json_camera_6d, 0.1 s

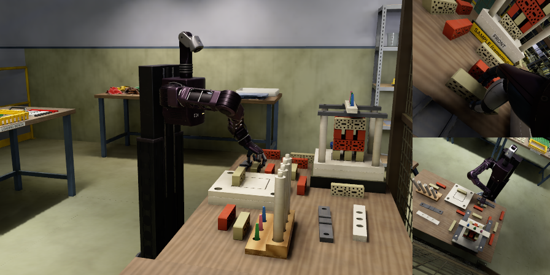R 234 130 1980, 0 98 21, 96 6 -26, 44, tips 12 12 104, 20 67 105, 5 68 105, -8 34 55, -18 33 50. Base. Camera 586, 0 -98 -21
{"arm": {"position": [0.234, 0.130, 1.980], "rotation": [0.270, -0.202, 0.942, 0.963, 0.058, -0.263], "gripper": 0.044, "thumb": [0.012, 0.012, 0.104], "index": [0.020, 0.067, 0.105], "middle": [0.005, 0.068, 0.105], "ring": [-0.008, 0.034, 0.055], "little": [-0.018, 0.033, 0.050]}, "base": [0.000, 0.000, 0.000]}

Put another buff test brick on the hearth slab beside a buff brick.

{"arm": {"position": [0.234, 0.130, 1.980], "rotation": [0.270, -0.201, 0.942, 0.963, 0.057, -0.264], "gripper": 0.038, "thumb": [0.012, 0.017, 0.104], "index": [0.020, 0.062, 0.105], "middle": [0.005, 0.062, 0.105], "ring": [-0.009, 0.034, 0.055], "little": [-0.018, 0.033, 0.050]}, "base": [0.000, 0.000, 0.000]}
